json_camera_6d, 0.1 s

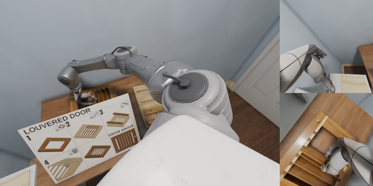R -305 54 808, 64 29 71, -69 63 37, 18, tips 15 27 134, 16 73 136, 7 49 68, -11 46 60. L -605 81 75, 0 64 77, 81 45 -38, 104, tips 9 10 133, 25 -112 135, 6 -113 135, -11 -113 131. Base. Head -54 50. Camera 690, 0 -64 -77
{"right": {"position": [-0.305, 0.054, 0.808], "rotation": [0.343, 0.724, -0.599, -0.687, 0.628, 0.366], "gripper": 0.018, "thumb": [0.015, 0.027, 0.134], "index": [0.016, 0.073, 0.136], "middle": [0.007, 0.049, 0.068], "ring": [-0.011, 0.046, 0.060]}, "left": {"position": [-0.605, 0.081, 0.075], "rotation": [0.589, -0.618, 0.521, 0.808, 0.452, -0.378], "gripper": 0.104, "thumb": [0.009, 0.010, 0.133], "index": [0.025, -0.112, 0.135], "middle": [0.006, -0.113, 0.135], "ring": [-0.011, -0.113, 0.131]}, "base": [0.000, 0.000, 0.000], "head": [-0.941, 0.870]}

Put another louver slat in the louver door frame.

{"right": {"position": [-0.305, 0.053, 0.807], "rotation": [0.343, 0.724, -0.599, -0.687, 0.628, 0.366], "gripper": 0.018, "thumb": [0.015, 0.026, 0.134], "index": [0.016, 0.074, 0.135], "middle": [0.007, 0.048, 0.068], "ring": [-0.011, 0.046, 0.061]}, "left": {"position": [-0.605, 0.081, 0.075], "rotation": [0.589, -0.617, 0.521, 0.808, 0.453, -0.378], "gripper": 0.104, "thumb": [0.009, 0.010, 0.133], "index": [0.025, -0.112, 0.135], "middle": [0.006, -0.113, 0.135], "ring": [-0.011, -0.113, 0.131]}, "base": [0.000, 0.000, 0.000], "head": [-0.939, 0.869]}
